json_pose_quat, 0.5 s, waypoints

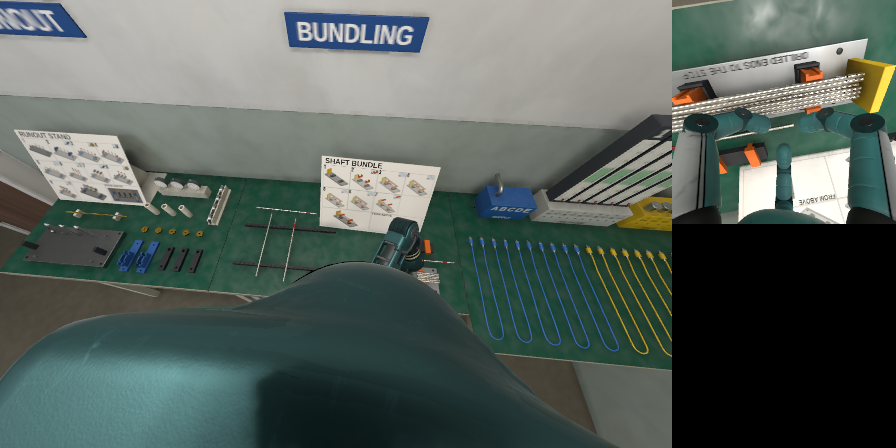R 388 -119 855, 7 13 -99, 46 88 15, 35, tips 0 -25 137, 22 13 137, -22 13 137. Base. Camera 92 17 1640, 46 13 -88, 27 -96 0
{"arm": {"position": [0.388, -0.119, 0.855], "rotation": [0.020, 0.239, 0.968, 0.072], "gripper": 0.035, "thumb": [0.000, -0.025, 0.137], "index": [0.022, 0.013, 0.137], "middle": [-0.022, 0.013, 0.137]}, "base": [0.000, 0.000, 0.000]}

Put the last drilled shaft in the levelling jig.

{"arm": {"position": [0.451, -0.023, 0.863], "rotation": [0.136, 0.487, 0.831, 0.231], "gripper": 0.034, "thumb": [0.000, -0.024, 0.137], "middle": [-0.022, 0.013, 0.136]}, "base": [0.000, 0.000, -0.001]}
